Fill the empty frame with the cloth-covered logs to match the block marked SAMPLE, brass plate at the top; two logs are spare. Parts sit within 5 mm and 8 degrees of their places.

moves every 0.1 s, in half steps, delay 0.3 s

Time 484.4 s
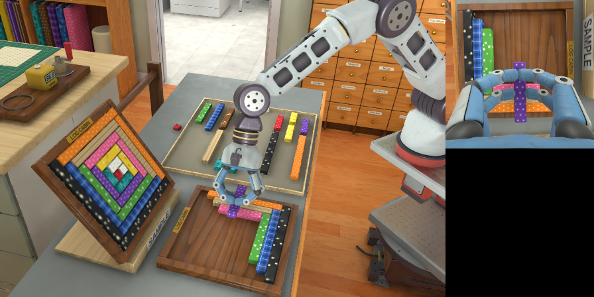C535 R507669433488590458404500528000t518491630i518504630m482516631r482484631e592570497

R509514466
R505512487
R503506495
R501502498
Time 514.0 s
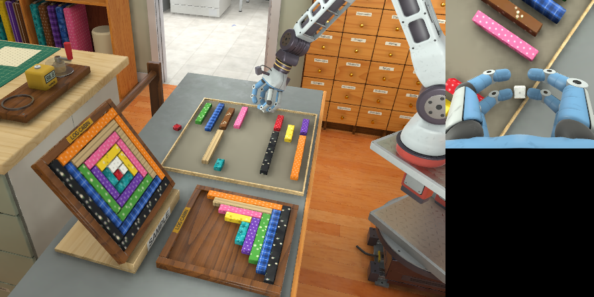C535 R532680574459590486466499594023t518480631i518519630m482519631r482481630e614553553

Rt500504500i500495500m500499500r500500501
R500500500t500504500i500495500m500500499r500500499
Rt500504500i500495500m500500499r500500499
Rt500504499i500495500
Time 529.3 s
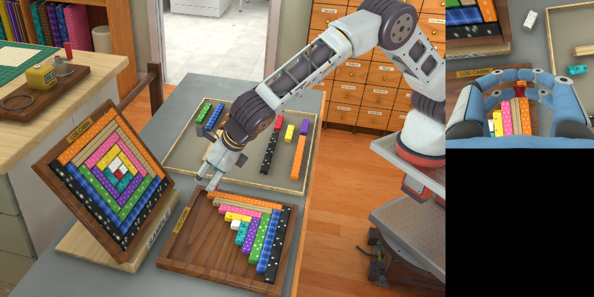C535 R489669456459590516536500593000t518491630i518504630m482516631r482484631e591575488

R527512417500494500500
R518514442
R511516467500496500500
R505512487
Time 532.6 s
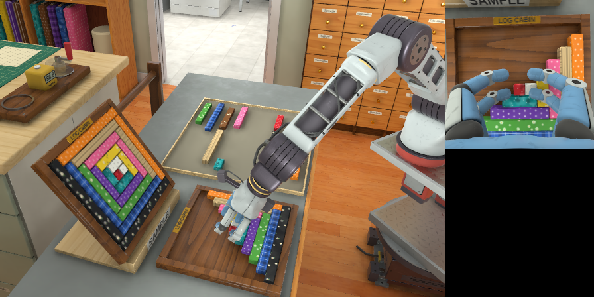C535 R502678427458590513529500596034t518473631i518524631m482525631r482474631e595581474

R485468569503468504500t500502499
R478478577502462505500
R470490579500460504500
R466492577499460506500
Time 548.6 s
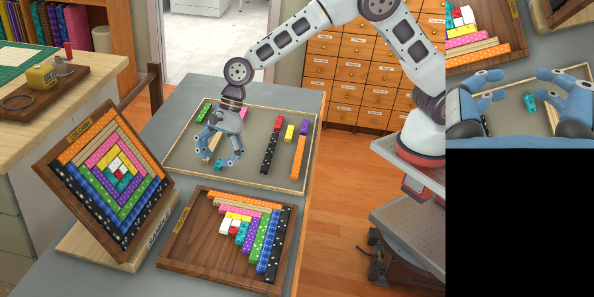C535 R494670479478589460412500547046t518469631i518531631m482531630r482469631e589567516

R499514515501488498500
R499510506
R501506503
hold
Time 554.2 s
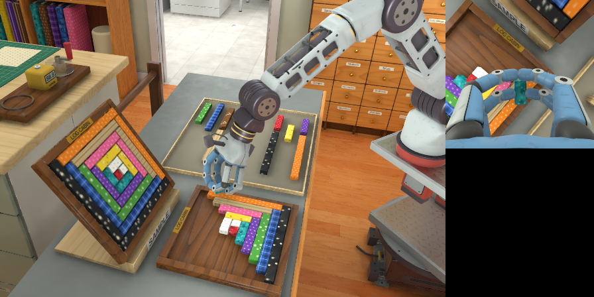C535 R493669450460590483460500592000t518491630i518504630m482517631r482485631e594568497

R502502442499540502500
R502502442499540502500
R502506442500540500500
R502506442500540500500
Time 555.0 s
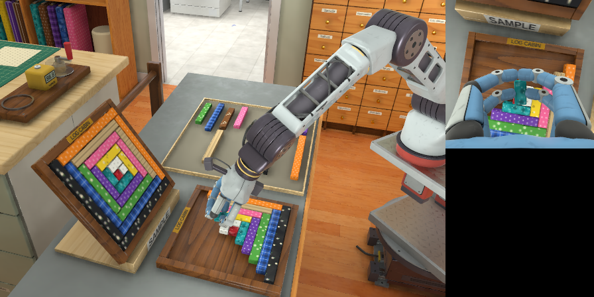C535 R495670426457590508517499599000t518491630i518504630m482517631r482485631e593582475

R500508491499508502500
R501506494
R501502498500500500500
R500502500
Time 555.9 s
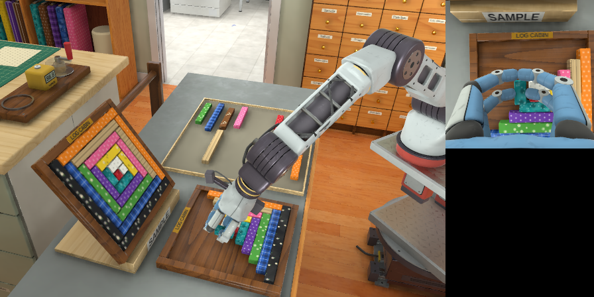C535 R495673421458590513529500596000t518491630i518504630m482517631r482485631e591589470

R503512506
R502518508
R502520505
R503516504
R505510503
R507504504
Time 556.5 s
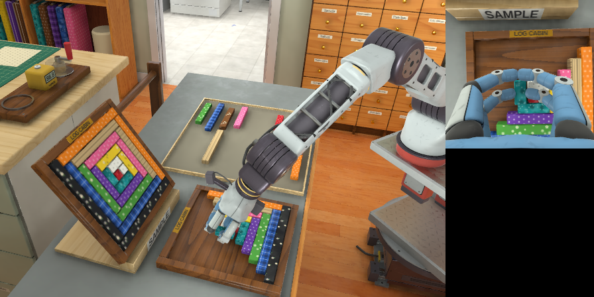C535 R495675422458590512529500596000t518491630i518504630m482517631r482485631e591588471

R507504504
hold
hold
Rm500496499
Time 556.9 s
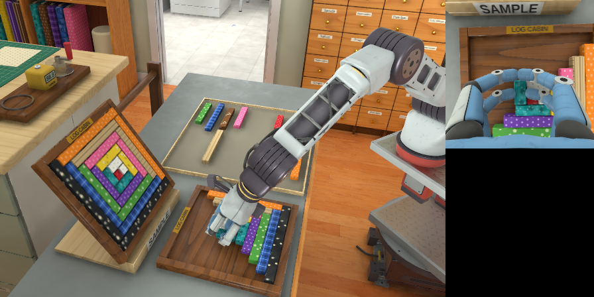C535 R496678423458590513529500596000t518491630i518504630m482517631r482485631e591588471

Ri500497499
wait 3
R502502501t500500499i500500499m500498499r500504498
R503502499t500492500i500510500m500503499r500498499
R503500499t500485501i500520501m500509500r500492500
R500496500t500483503i500521501m500511501r500490500
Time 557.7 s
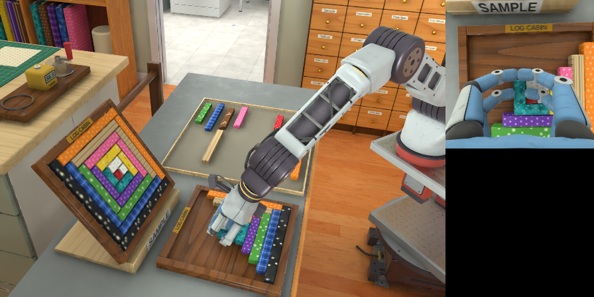C535 R497678423458590512529500596000t518491630i518504630m482516631r482484631e592587471

R500484500m500508500
R502476505500496500500t500495501m500504500
R512466525500488500500
R523462549500480500500t500501498
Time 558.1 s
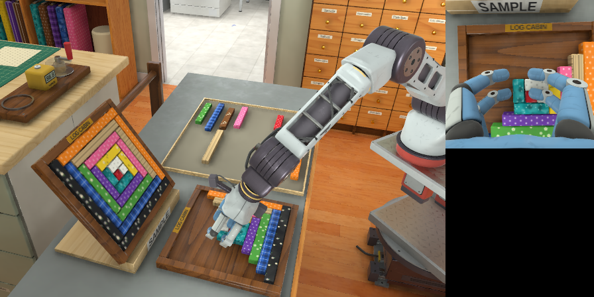C535 R497677423458590513529500596035t518473632i518524631m482525631r482475631e592587471

R536466572500472500500
R542478585500464500500
R546490591500462500500
R546494591501460498500
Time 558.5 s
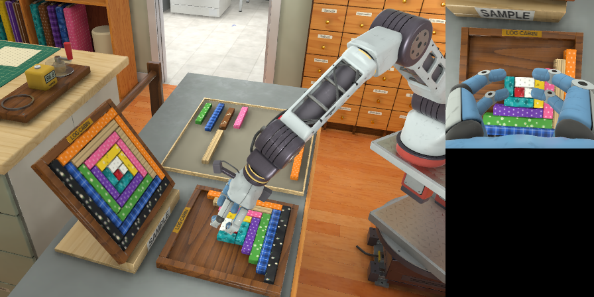C535 R500671429457590508519500598038t518473631i518527631m482526631r482474631e595579476

R546500591501462498500
R545498593501462498500
R547500592500462500500
R546500591500462500500
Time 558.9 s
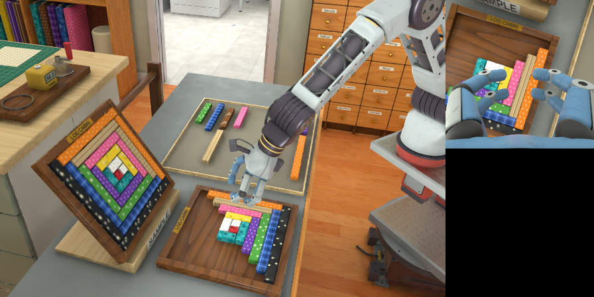C535 R510669450456590495489500599037t518473631i518527631m482526631r482474631e605560494

R545500589501462498500
R541500584501464498500
R541500582501466498500
R541502582503466499500
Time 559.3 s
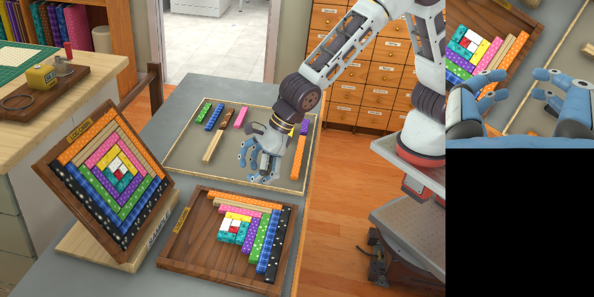C535 R519669468459590483463500593037t518473631i518527631m482526631r482474631e612552507

R543502583503464499500
R546502587501462498500
R548500591501460498500
R549500593500460500500
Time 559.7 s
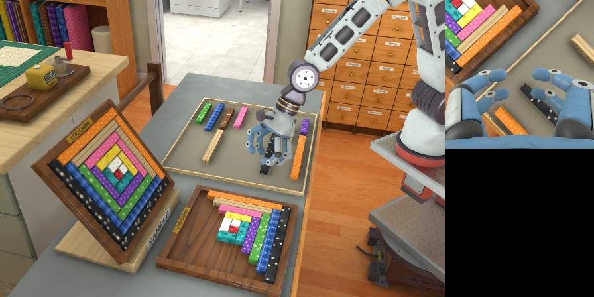C535 R526669482463590476444500583037t518473631i518527631m482526631r482474631e616549514

R549502593500460500500
R549502593501460498500
R549504593501460498500
R549506593501460498500
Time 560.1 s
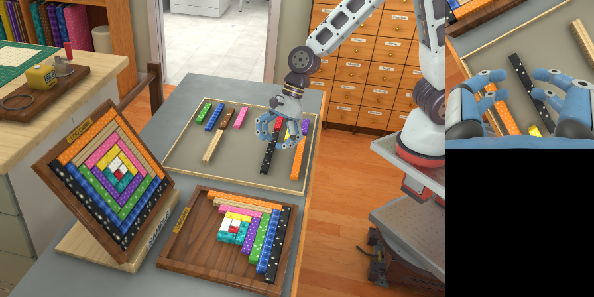C535 R536668501471589466424500565037t518473631i518527631m482526631r482474631e621546524

R548510588501462498500
R543514579503466499500
R534518562503474499500
R520518538501484498500
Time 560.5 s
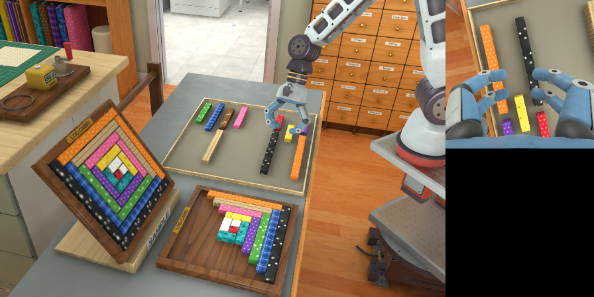C535 R546669520481589459409500542037t518473631i518527631m482526631r482474631e623545533

R508516518501492498500
R503510506
R501506503
hold
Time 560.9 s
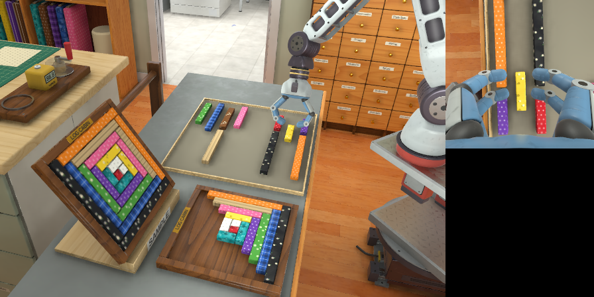C535 R552672531488589457404500527037t518473631i518527631m482526631r482474631e622546539

hold
hold
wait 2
R499514502t500503500i500496500m500497500r500504500
R498528504500498500500t500505500i500495500m500495500r500505500
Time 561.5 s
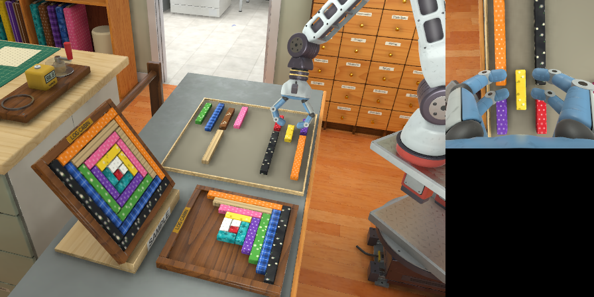C535 R552674531488590458404500526037t518473631i518527631m482526631r482474631e621547540

R498534504t500505500i500495500m500495500r500505500
R499528502i500495500m500495500r500505500
R500518500t500502500i500495500m500495500r500505500
Rt500502500i500495500m500495500r500505500
R500502500t500503500i500495500m500495500r500505500
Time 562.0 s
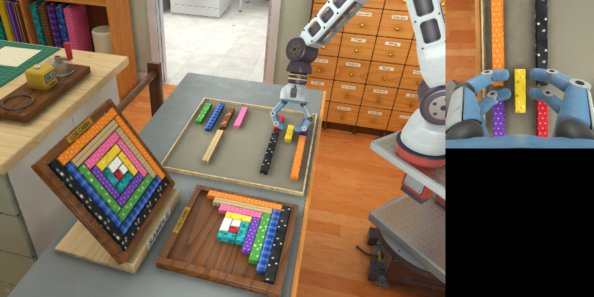C535 R552679532489590458403500526028t518478631i518522631m482522631r482478631e616549541

Rt500504500i500495500m500495500r500505500
Rt500504500i500495500m500495500r500505500
Rt500504500i500495500m500500499r500501500
Rt500504500i500495500m500500499r500501499
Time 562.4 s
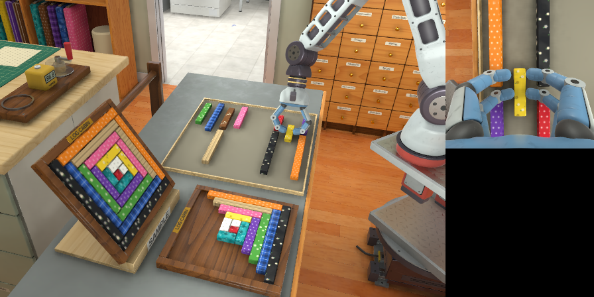C535 R552680532489590458403500526019t518481631i518516631m482516631r482484631e615550542

Rt500504500i500494500
Rt500504500i500494500
Rt500504500i500495500
Rt500504500
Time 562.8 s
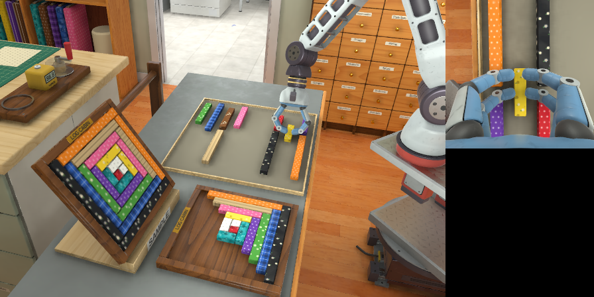C535 R552680532489590458403500526009t518486631i518511631m482516631r482484632e615550542

Rt500504500
Rt500504500
Rt500504499
Rt500500499i500496498m500497499r500503499
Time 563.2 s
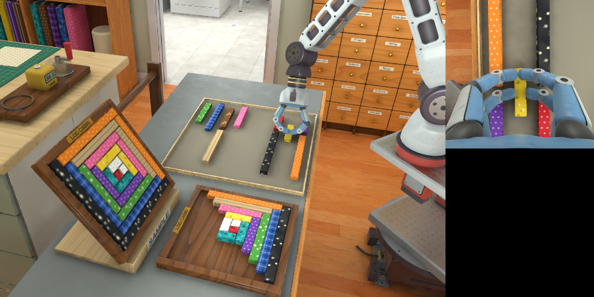C535 R552680532489590458403500526000t518490631i518505631m482516631r482485631e615550542

Rt500500498i500495497m500496498r500504498
R500498500
R500488500
R499478497
R489462483
R479452463
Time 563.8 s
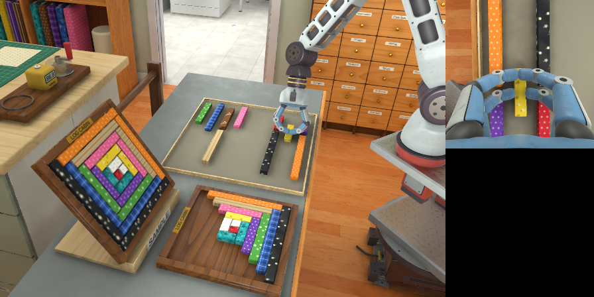C535 R552680532489590458403500526000t518491631i518504631m482516631r482485631e615550542

R463456439
R451470416
R441484404500502500500
R442492402
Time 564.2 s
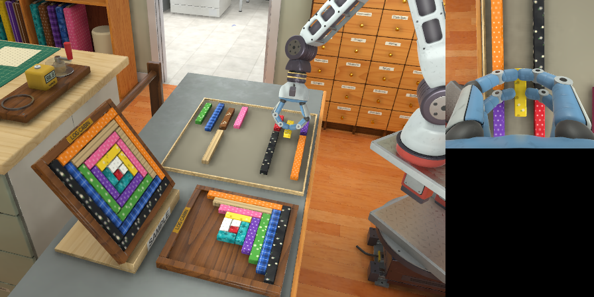C535 R550673528489590458403500526000t518491630i518504631m482516631r482485631e619547539

R442496402
R441500399
R441500399
R442500402
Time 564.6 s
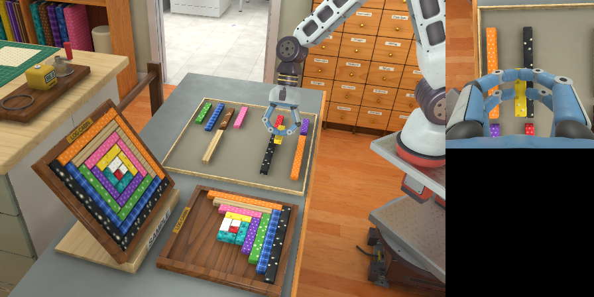C535 R539669510489590458404500526000t518491630i518504631m482516631r482485631e616548531

R442500402
R440502401
R441500399497502501500i500497498
R441500399
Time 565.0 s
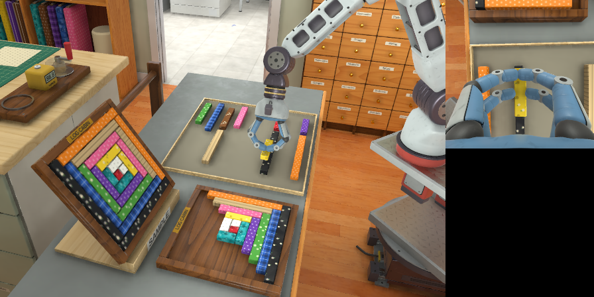C535 R528669489489590458404500526000t518491630i518504631m482516631r482485631e608552522

R442500402t500501499
R440500401
R440500401
R441500399i500498498
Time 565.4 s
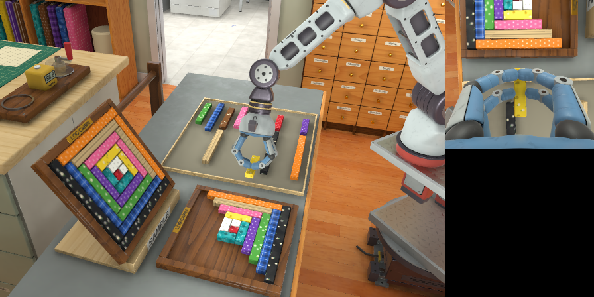C535 R516669469489590458404501527000t518491630i518504631m482516631r482485631e600559513

R443502400499502502500
R443504400
R447510409
R455514425
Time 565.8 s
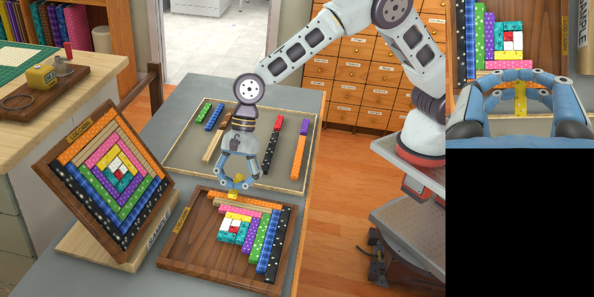C535 R505669448489590458404501527000t518491630i518504630m482516631r482485631e591569503

R469514449
R481514472
R493510487
R497506494
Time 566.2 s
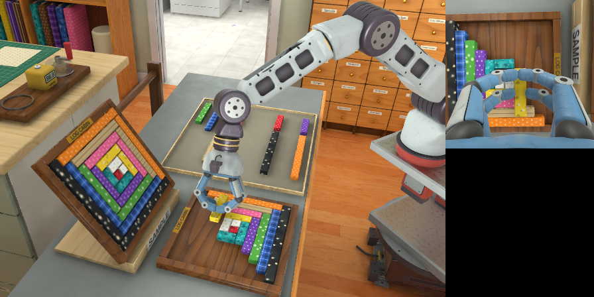C535 R495671430489590458404501528000t518491630i518504630m482516631r482485631e583582493

hold
hold
hold
hold
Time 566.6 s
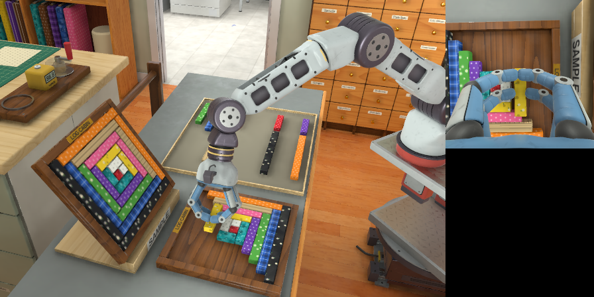C535 R492673426488590458404501528000t518491630i518504630m482516631r482485631e581586490

hold
R506508501
R512516500
R510520499
R505518498
R504516500
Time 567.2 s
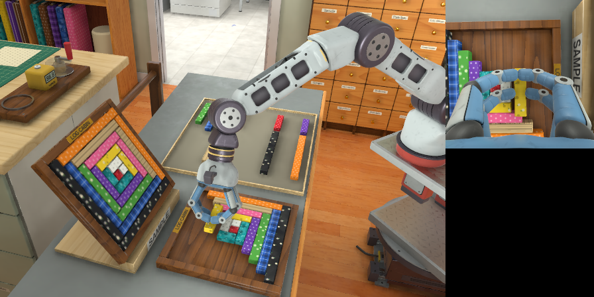C535 R493674426488590458404501528000t518491630i518504630m482516631r482485631e581586490

R504510502
R505504503
R507502504
hold
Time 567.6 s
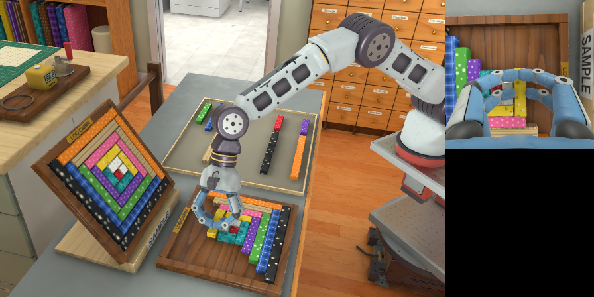C535 R494678426488590458404501528000t518491630i518504630m482516631r482485631e581586490

Rr500504498
R502502501
hold
hold
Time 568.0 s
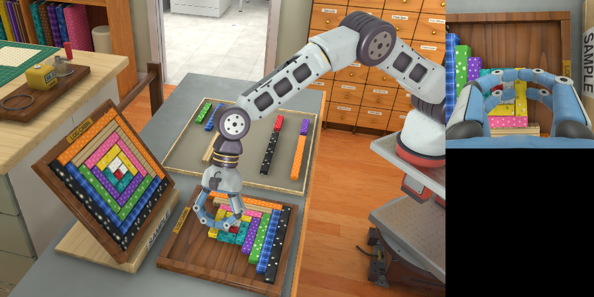C535 R495678426488590458404500528000t518491630i518504630m482517631r482486631e582585490

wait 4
Ri500498499m500496498
R501502503t500495500i500506500m500500499r500498499
R501500503t500487501i500517501m500506499r500492500
R501496503t500484501i500521501m500509500r500488500
R502486501t500488501r500489501
R503476506501500503500t500494500r500494500
R516464525
R530460549
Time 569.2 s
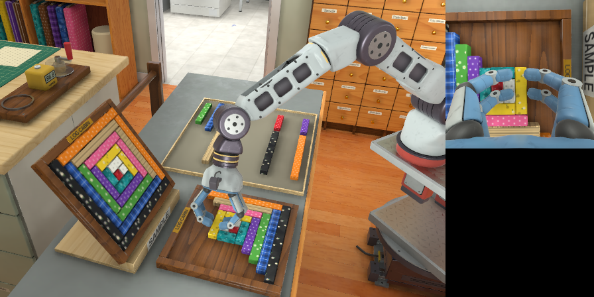C535 R495678426488590458404500528027t518477631i518521631m482524631r482477630e582585490

R546466573
R557480586501498498500
R563488597
R563496597
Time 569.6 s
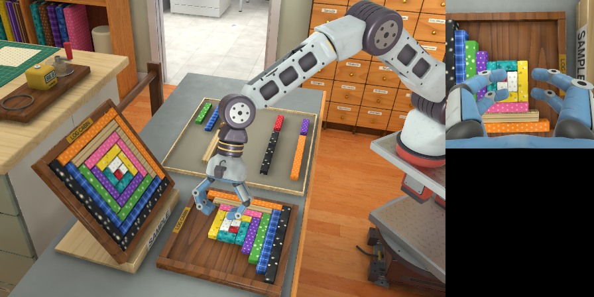C535 R499671433487590458404499528036t518473631i518526631m482526631r482473630e588574496

R564498599
R562500598
R562500598
R562500598
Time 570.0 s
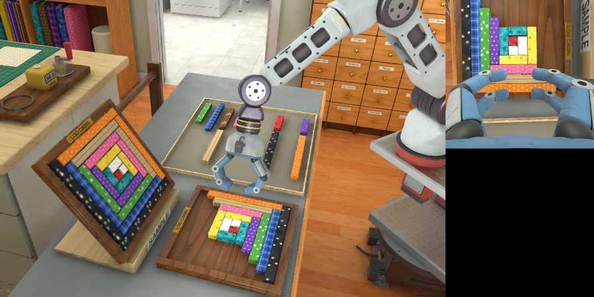C535 R510669450487590458404499527036t518473631i518526631m482526631r482473630e595565504

R563500597
R563500597
R563502597
R562500598
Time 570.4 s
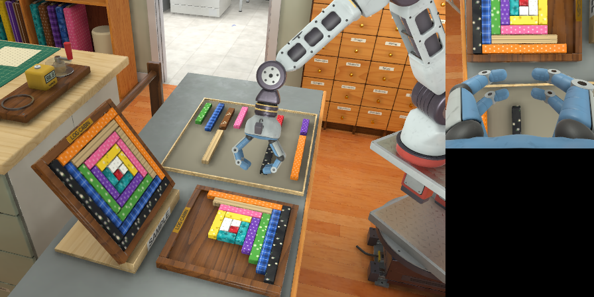C535 R522669470487590458404499527036t518473631i518526631m482526631r482473630e604556514

R563500597
R563500597
R563500597501498498500
R561500597
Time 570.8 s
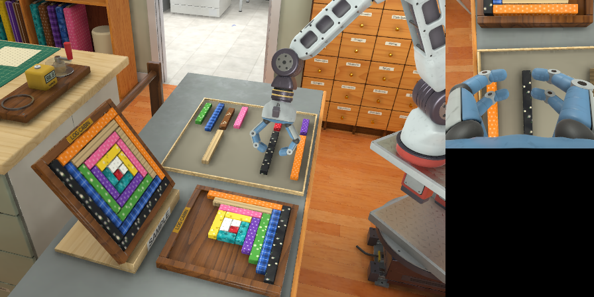C535 R536669493487590458404499527036t518473631i518526631m482526631r482473630e616548525

R561502597
R563502597
R563502597
R562506596
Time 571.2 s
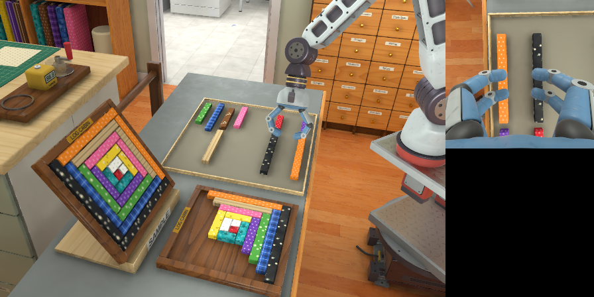C535 R547668510487590457404499527036t518473631i518526631m482526631r482473630e622545531

R555512587
R546516573
R529518548
R514516524
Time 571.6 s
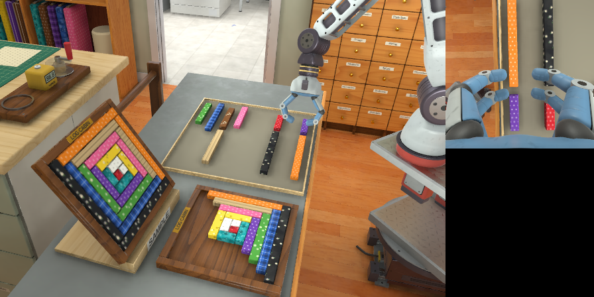C535 R560669530487589457404499527036t518473631i518526631m482526631r482473630e630543538

R506512510
R504506505501500498500
R501504503
hold
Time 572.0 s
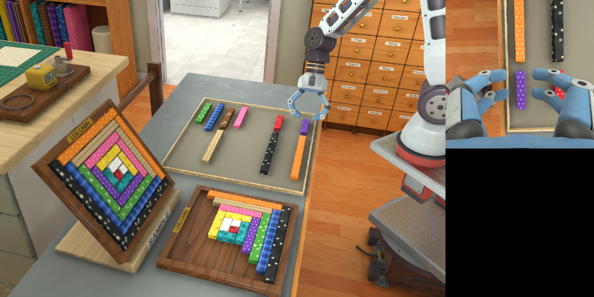C535 R566672541487590457404499527036t518473631i518526631m482526631r482473630e630544542

hold
hold
hold
R496514500t500505500i500496500m500496500r500503500
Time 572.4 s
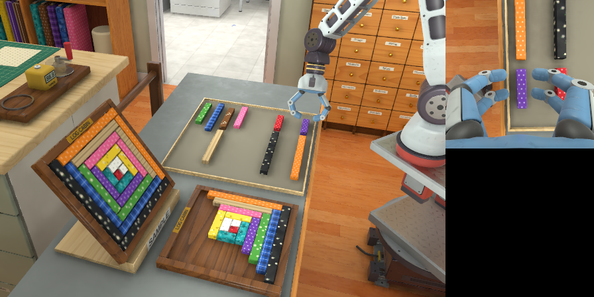C535 R567673542488590458404500527036t518473631i518526631m482526631r482473630e629544543

R493530501t500507500i500494500m500495500r500505500
R493536501501500498500m500495500
R498530499i500494500m500495500r500505500
R500518500i500494500m500495500r500505500
R500508500t500501500i500494500m500495500r500505500
R500502500t500502500i500494500m500495500r500505501
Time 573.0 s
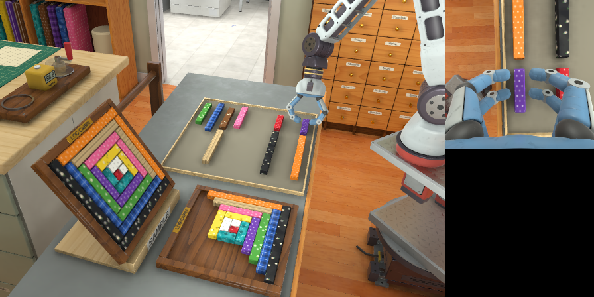C535 R566679542489590458404500526025t518480631i518521631m482522631r482478630e624546545

Rt500503500i500494500m500495500r500505501
Rt500504500i500494500m500495500r500505500
Rt500504499i500494499m500499499r500501499
Rt500504500i500494500
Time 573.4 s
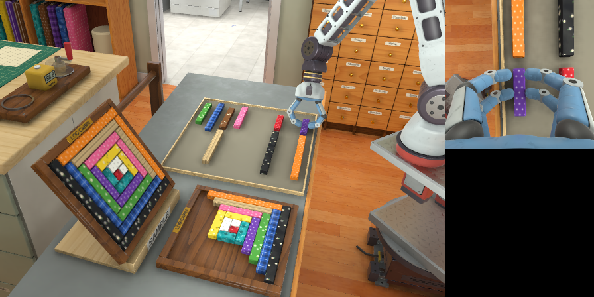C535 R566680542489590458404500527017t518481631i518515631m482516631r482483631e623547545

Rt500504500i500495500
Rt500504500
Rt500504500
Rt500504500
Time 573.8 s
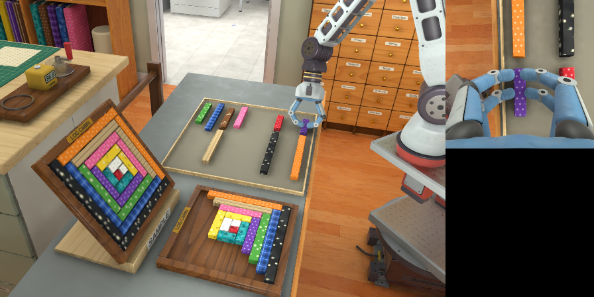C535 R566680542489590458404500527004t518487631i518507631m482516631r482484631e623547545

Rt500504500
Rt500504500
Rt500500499i500498499
Rt500501498i500495497m500496498r500504498
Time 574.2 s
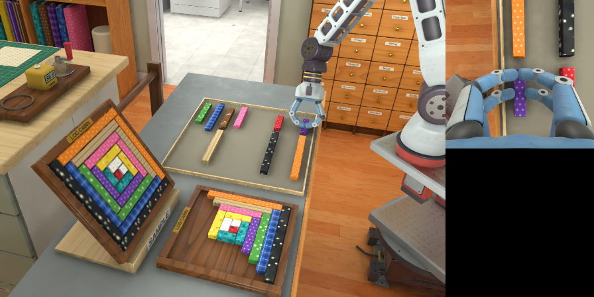C535 R566681542489590458404500527000t518491631i518505631m482516631r482484631e623547545

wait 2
R500488500
R499474497
R489458483500506500500
R477452462500514500500
